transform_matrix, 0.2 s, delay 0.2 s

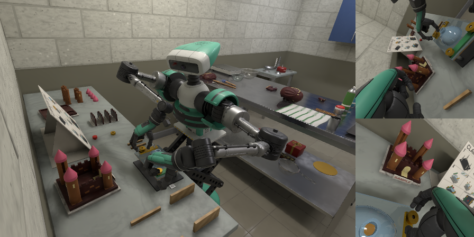R 399 68 94, 0 -1 -100, 95 -32 1, 38, tips 14 21 124, 24 73 126, 7 74 125, -10 40 62, -21 40 55. L 518 366 188, 39 -13 -91, -4 99 -16, 16, tips 17 -26 107, 17 -69 108, 6 -44 74, -10 -40 66, -21 -39 60. Base. Camera 771 787 658, -55 -70 -45, -80 59 7
right matrix: 0.323 0.946 0.002 0.399 0.946 -0.323 -0.011 0.068 -0.010 0.005 -1.000 0.094; gripper: 0.038; thumb: 0.014 0.021 0.124; index: 0.024 0.073 0.126; middle: 0.007 0.074 0.125; ring: -0.010 0.040 0.062; little: -0.021 0.040 0.055
left matrix: -0.918 -0.044 0.395 0.518 -0.104 0.985 -0.134 0.366 -0.383 -0.164 -0.909 0.188; gripper: 0.016; thumb: 0.017 -0.026 0.107; index: 0.017 -0.069 0.108; middle: 0.006 -0.044 0.074; ring: -0.010 -0.040 0.066; little: -0.021 -0.039 0.060
base: 0.000 0.000 0.000

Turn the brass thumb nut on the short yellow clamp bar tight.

right matrix: -0.494 0.869 -0.005 0.399 0.869 0.494 -0.008 0.065 -0.004 -0.008 -1.000 0.093; gripper: 0.037; thumb: 0.014 0.020 0.124; index: 0.023 0.073 0.126; middle: 0.007 0.073 0.125; ring: -0.010 0.040 0.066; little: -0.022 0.040 0.058
left matrix: -0.918 -0.044 0.394 0.519 -0.104 0.986 -0.133 0.366 -0.383 -0.163 -0.909 0.187; thumb: 0.017 -0.025 0.107; little: -0.021 -0.039 0.059
